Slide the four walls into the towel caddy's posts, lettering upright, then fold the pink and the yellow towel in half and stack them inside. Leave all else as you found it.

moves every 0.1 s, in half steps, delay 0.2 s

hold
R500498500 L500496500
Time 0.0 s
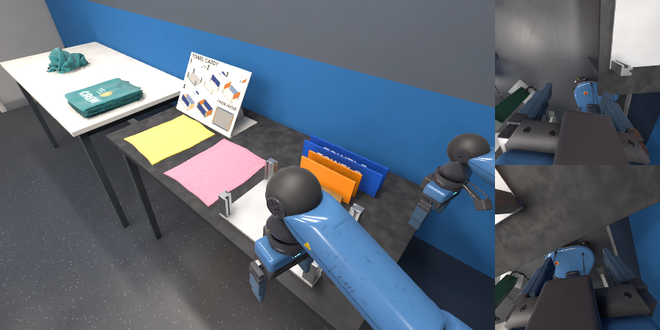C540 R623652372500600500585500552094e673597310 L516626314500600500585500552094e570593260

R500492500e500492500 L500492500e500492500
R500490500e500490500 L500490500e500490500
hold
R501500498
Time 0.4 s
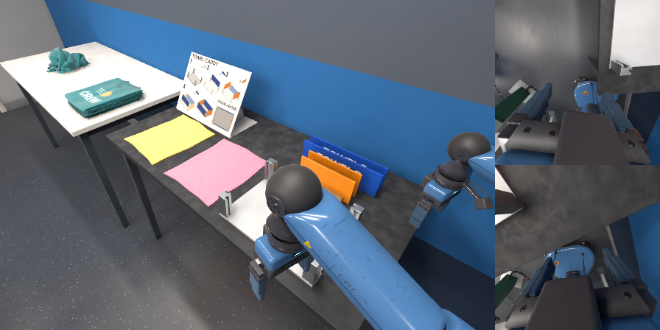C540 R623650372500600500585500552094e672597310 L516625314500600500585500552094e570592260

hold
hold
R500482500
R500466500
R500462500
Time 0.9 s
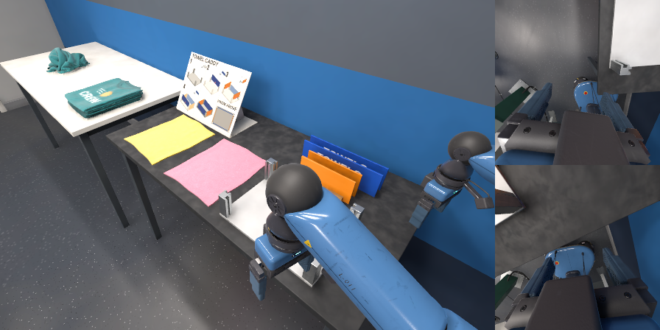C540 R623650372500600500585500552094e672596310 L516624314500600500585500552094e570591260

R501466498
R500480500
R500494500
hold
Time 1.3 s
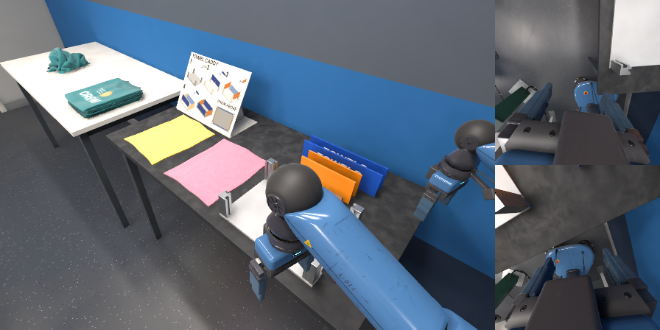C540 R623642372500600500585500552094e672596310 L516624314500600500585500552094e570591260

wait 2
B500503498
B501508494
B501513490
B501518487
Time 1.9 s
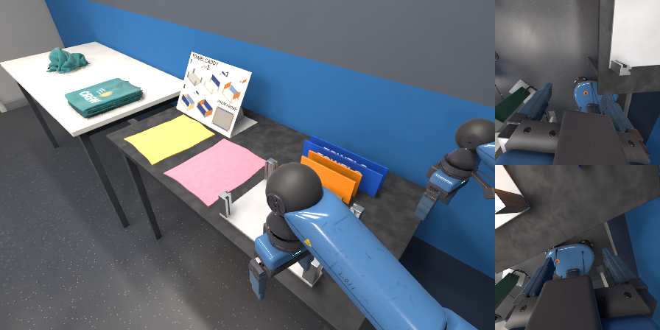C540 R623642372500600500586500552094e672596310 L516624314500600500585500552094e569591260

B502524483
B503529479
B503534476
B504538473
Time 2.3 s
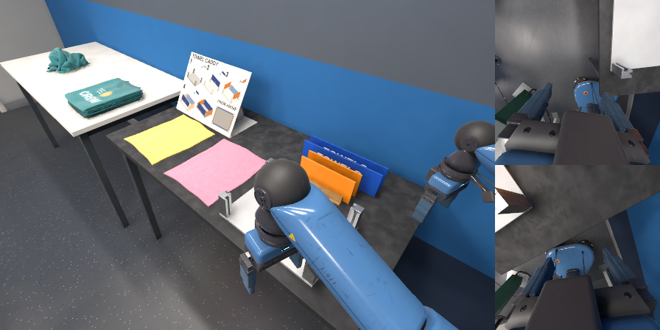C540 R621642369500600500588500548094e667596306 L511624316500600500588500548094e563591260

B504542469
B505546466
B505550463
B506553461
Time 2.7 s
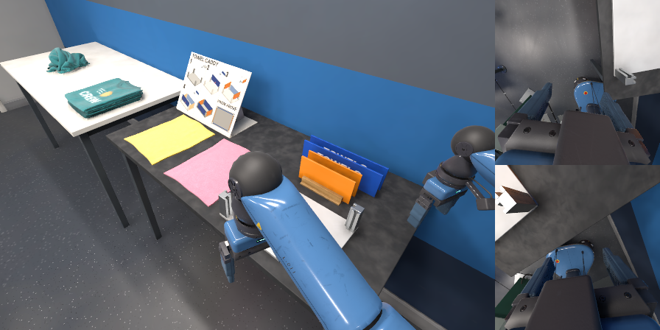C540 R616642364500600500592500540094e657596297 L502624321500600500592500540094e549591260

B506556459
B507559457
B507561456
B507562455
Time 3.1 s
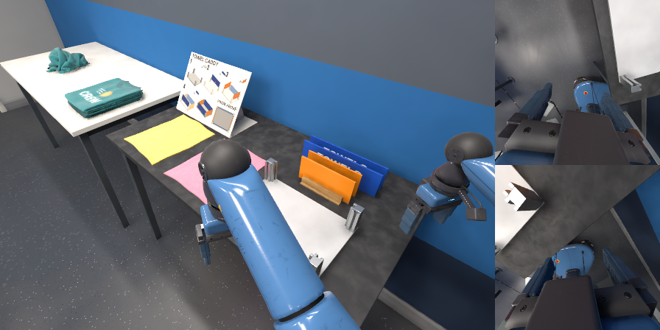C540 R609642358500600500596500528094e642596287 L490624329500600500596500528094e531591263

B507563454
B507563454
B507564453
B507563453
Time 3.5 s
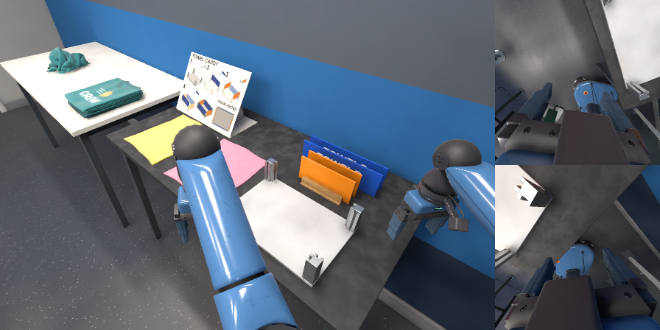C540 R598642351500600500599500512094e618596275 L476624342500600500599500513094e504591271

B507563454
B507562455
B507559457
B507557458
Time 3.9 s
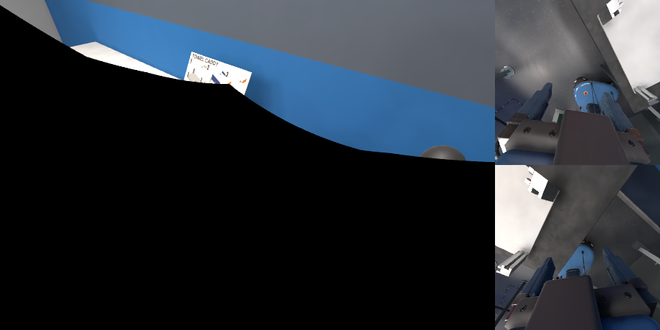C540 R589642347500600500600500500094e602596270 L467624353500600500600500500094e488591278

B506555459
B505552462
B505549465
B505545467
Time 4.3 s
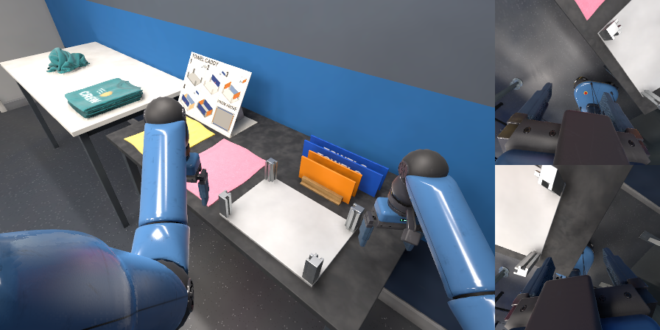C540 R580642345500600500599500487094e582596266 L460625366500600500599500487094e470591289

B504541470
B503536473
B503532477
B503527480
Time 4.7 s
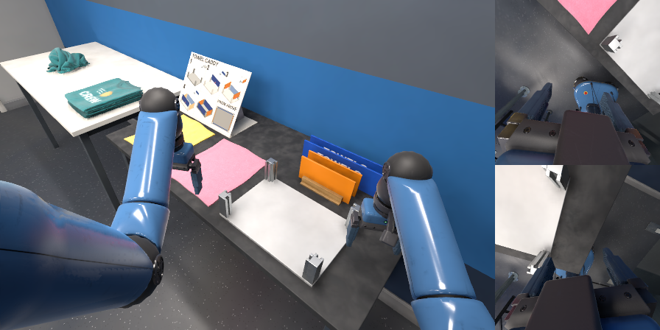C540 R571642343500600500597500476094e563596264 L454625378500600500597500477094e455591302

B502522484
B501517488
B501512492
B500506495
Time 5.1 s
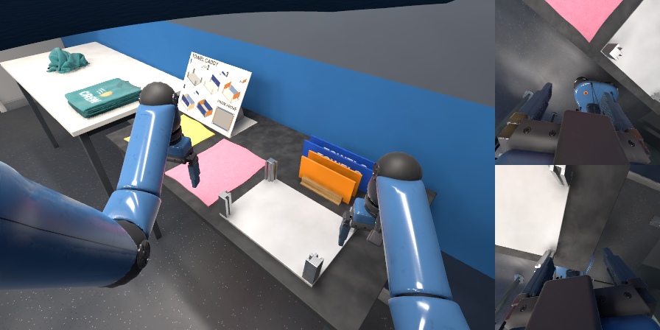C540 R568642343500600500596500472094e556596265 L453625383500600500596500472094e450591306

B501502498
B503503498
B506508495
B510513492
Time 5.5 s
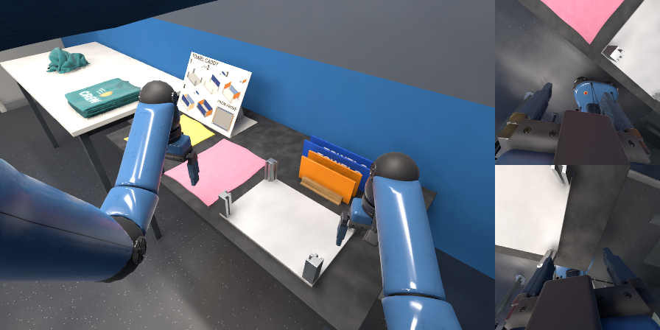C540 R567642343500600500596500470094e553596265 L452624384500600500596500471094e448591308

B514517490
B516521488
B519524485
B523527482
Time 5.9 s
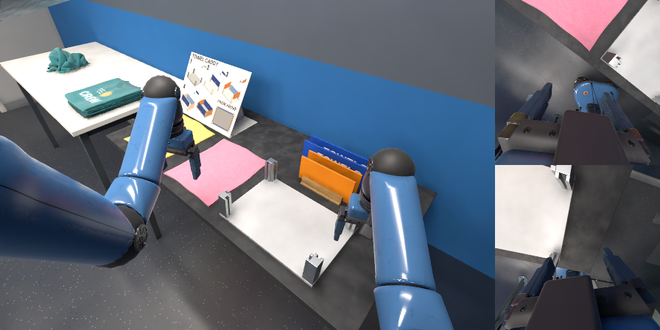C540 R566642347500600500595500468094e551596269 L452624392500600500595500468094e446591315

B525531480
B527534479
B530536477
B532538476
